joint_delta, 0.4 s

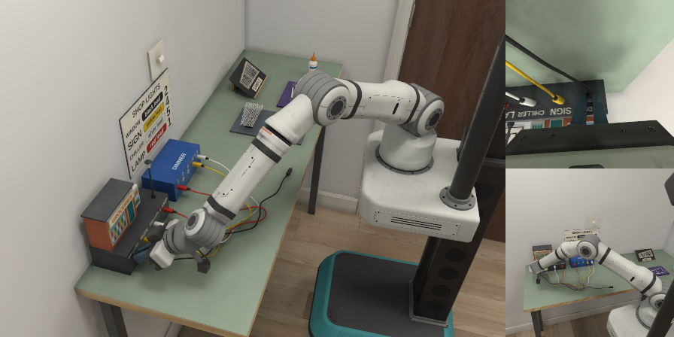R joints -50 60 71 107 -40 -71, 663 501 51, 76 -5 -65, 6 100 0, 10. Torso joints 495. Camera 233 1211 971, 17 -75 -64, -97 -23 1

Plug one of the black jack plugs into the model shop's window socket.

R498498503500499502512
